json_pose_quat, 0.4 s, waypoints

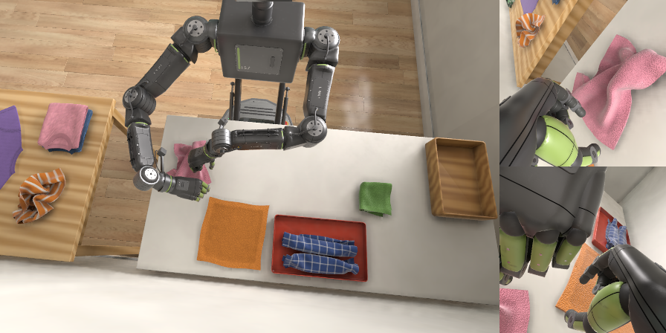R 551 -175 102, 0 21 -98, 0 98 21, 25, tips 16 19 125, 15 74 126, 7 44 74, -10 41 65, -22 39 59. L 459 -175 104, 24 9 -97, 1 100 9, 25, tips 15 -19 124, 15 -75 125, 6 -43 74, -10 -41 66, -21 -39 59. Base. Camera 751 34 1125, -29 -3 -96, -10 99 0
{"right": {"position": [0.551, -0.175, 0.102], "rotation": [0.003, -0.001, -0.994, -0.106], "gripper": 0.025, "thumb": [0.016, 0.019, 0.125], "index": [0.015, 0.074, 0.126], "middle": [0.007, 0.044, 0.074], "ring": [-0.010, 0.041, 0.065], "little": [-0.022, 0.039, 0.059]}, "left": {"position": [0.459, -0.175, 0.104], "rotation": [0.122, 0.008, 0.991, 0.046], "gripper": 0.025, "thumb": [0.015, -0.019, 0.124], "index": [0.015, -0.075, 0.125], "middle": [0.006, -0.043, 0.074], "ring": [-0.010, -0.041, 0.066], "little": [-0.021, -0.039, 0.059]}, "base": [0.000, 0.000, 0.000]}

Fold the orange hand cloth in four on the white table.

{"right": {"position": [0.558, -0.176, 0.101], "rotation": [-0.001, -0.064, -0.994, -0.086], "gripper": 0.017, "thumb": [0.015, 0.023, 0.125], "index": [0.015, 0.071, 0.126], "middle": [0.006, 0.044, 0.074]}, "left": {"position": [0.470, -0.142, 0.104], "rotation": [0.097, -0.044, 0.994, 0.035], "gripper": 0.019, "thumb": [0.015, -0.023, 0.124], "index": [0.015, -0.071, 0.125], "little": [-0.021, -0.039, 0.058]}}
